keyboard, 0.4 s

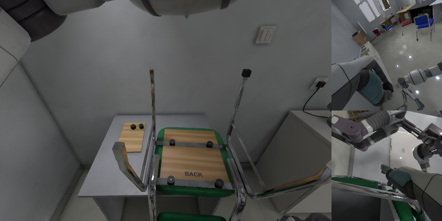R 319 703 214, -69 37 62, -72 -33 -61, 0, tips 83 118 98, 33 101 130, 7 105 137. L 300 139 173, 0 100 0, -100 0 6, 7, tips 21 -39 152, 24 -78 154, 9 -55 79. Base. Head 0 35. Camera 1399, 0 58 81, 100 0 0

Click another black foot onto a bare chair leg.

L> d9 f1 s7 x7
